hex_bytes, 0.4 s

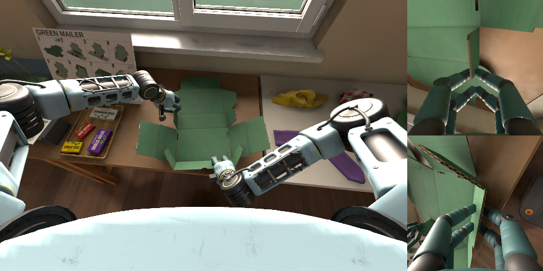R 59 620 196, -13 82 56, 16 57 -80, 0, tips 19 -4 130, 19 10 131, -19 5 130, -19 -8 129. L -130 589 453, 24 92 32, -97 25 2, 0, tips 19 5 130, 19 -8 131, -19 -4 130, -19 7 130. Base. Head 0 62. Camera 1443, 0 88 47, 100 0 0

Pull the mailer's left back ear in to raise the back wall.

8058027FE800800800FFF80080080080080080080D7FD7FE8008008009437356E55F66948BDFFF800800800800800800800800800800800800800800800800800
